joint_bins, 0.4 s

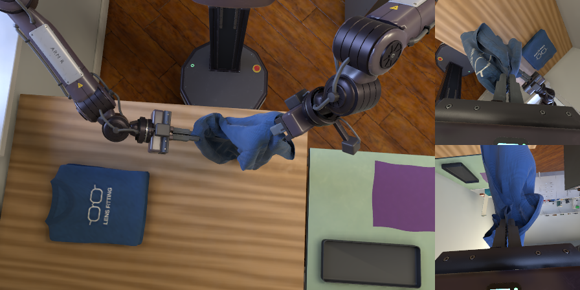R joints 103 58 -131 102 3 44 70, 494 -86 1184, 1 94 -33, -100 1 0, 3. L joints 141 40 -116 99 -65 44 15, 502 109 1382, 12 -38 -92, 56 -74 38, 4. Torso joints 909. Base. Camera 644 -22 2074, -14 0 -99, -5 100 1

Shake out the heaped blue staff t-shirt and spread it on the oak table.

150 140 146 141 70 124 120 0 109 148 129 134 134 127 161 0 126 128 128 128
